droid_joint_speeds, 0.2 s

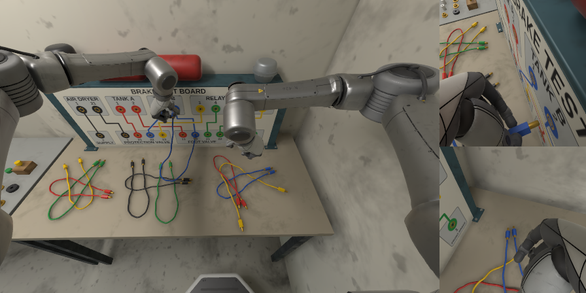R joints 83 43 -79 112 -113 97 10, 553 -79 243, 44 35 -83, 0 -92 -39, 36, tips 13 14 126, 16 86 127, 7 47 80, -11 44 71. L joints 88 50 -88 76 -100 79 -28, 731 197 252, 36 -37 -86, 10 -90 43, 2, tips 17 -37 123, 19 -60 123, 7 -49 67, -11 -47 60. Torso joints 825. Base. Head -1 47. Camera 137 0 703, 68 -1 -74, -1 -100 0

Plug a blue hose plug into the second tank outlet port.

[0.00, 0.00, 0.00, 0.00, 0.00, 0.00, 0.01, 0.65, 0.000, 0.000, 0.000, 0.000, 0.000, 0.000, 0.000, 0.000, 0.000, 0.000, 0.000, 0.000, -0.01, -0.02, 0.01, -0.08, 0.01, -0.03, -0.10, 1.00, 0.000, 0.018, 0.005, -0.002, -0.013, 0.008, 0.000, 0.000, 0.000, 0.000, 0.000, 0.000, 0.000, 0.000, 0.000, 0.00, 0.00, 0.00]
